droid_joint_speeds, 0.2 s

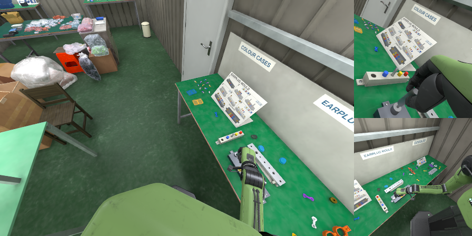R joints -13 11 107 -39 13, 474 -225 142, 33 -3 -94, 94 -8 33, 8, tips 15 36 124, 24 59 125, 6 59 125, -10 42 56. Torso joints 886. Base. Camera 117 27 832, 54 23 -81, 39 -92 0

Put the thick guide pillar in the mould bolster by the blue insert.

[-0.11, 0.11, 0.07, 0.03, 0.12, 1.00, 0.000, 0.000, 0.000, 0.000, 0.000, 0.000, 0.000, 0.000, 0.000, 0.000, 0.000, 0.000, 0.000, 0.000, 0.000, 0.00]
